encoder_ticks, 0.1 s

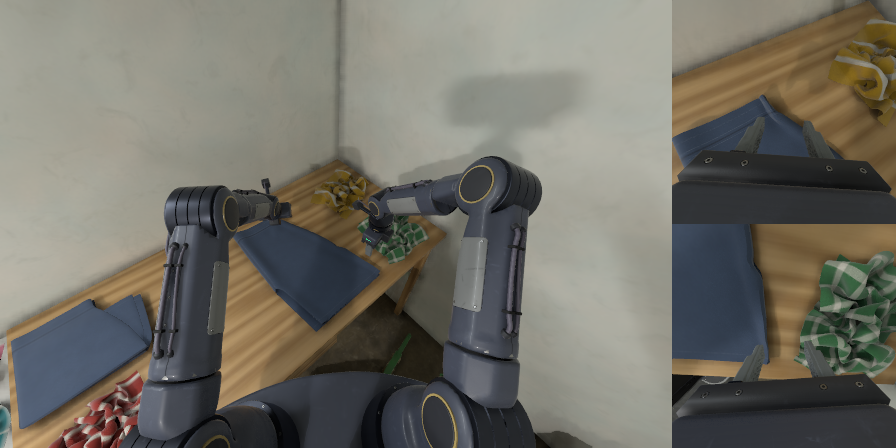R joints 4 53 7 86 -40 42 -18, 565 -183 884, 9 -1 -100, 73 -68 7, 57. L joints -13 68 -18 67 -15 12 19, 733 137 887, 58 -6 -81, 0 -100 6, 55. Torso joints 586. Base. Head -6 49. Camera 60 0 1598, 65 -7 -76, -10 -100 1
2092,2654,2124,3023,1597,2528,1842,57,1902,2820,1845,2812,1873,2188,2269,55,586,0,0,2048,1984,2603

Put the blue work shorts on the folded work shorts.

2102,2679,2171,2982,1581,2574,1752,60,1930,2771,1895,2874,1844,2220,2196,60,585,0,0,2048,1984,2603
